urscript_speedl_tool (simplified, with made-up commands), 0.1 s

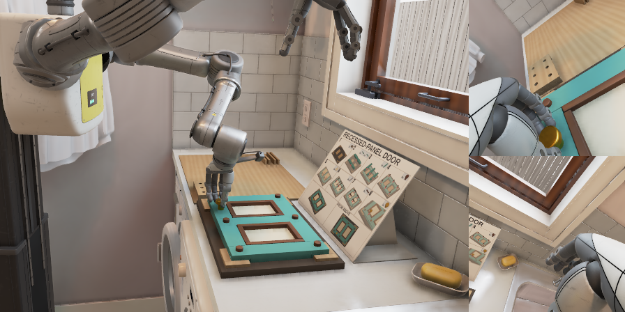R 157 32 840, 0 100 0, 100 0 -5, 104, tips 9 -10 133, 25 112 135, 7 113 135, -11 113 131. L -16 484 1182, 0 100 0, 32 0 -95, 25, tips 15 -31 134, 25 -73 135, 6 -73 135, -12 -68 132. Base. Camera 560, 1 28 96, 100 -5 0

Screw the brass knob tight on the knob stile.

right: speedl(in_tool([0.000, 0.000, 0.000, 0.00, 0.00, 0.00]), a=5)
right: rq_move(0)
right: set_thumb([0.000, 0.000, 0.000])
right: set_index([0.000, 0.000, 0.000])
right: set_middle([0.000, 0.000, 0.000])
right: set_ring([0.000, 0.000, 0.000])
left: speedl(in_tool([0.000, 0.000, 0.000, 0.01, -0.01, -0.09]), a=5)
left: rq_move(227)
left: set_thumb([0.005, 0.055, 0.015])
left: set_index([0.005, -0.035, 0.010])
left: set_middle([0.000, -0.020, 0.014])
left: set_ring([0.000, 0.000, 0.000])
set_base([0.000, 0.000, 0.00])
